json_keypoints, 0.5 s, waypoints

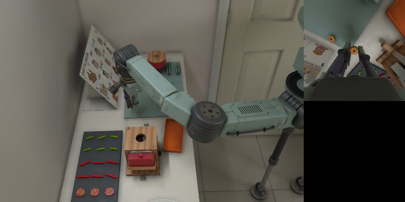R 760 -239 830, 0 0 -100, -39 92 0, 20. Camera 781 599 1728, -8 -68 -73, -98 17 -5
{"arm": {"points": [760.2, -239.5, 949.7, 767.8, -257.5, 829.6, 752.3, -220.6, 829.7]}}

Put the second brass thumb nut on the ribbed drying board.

{"arm": {"points": [763.4, -257.3, 900.6, 764.9, -267.5, 780.7, 761.5, -247.6, 780.6]}}
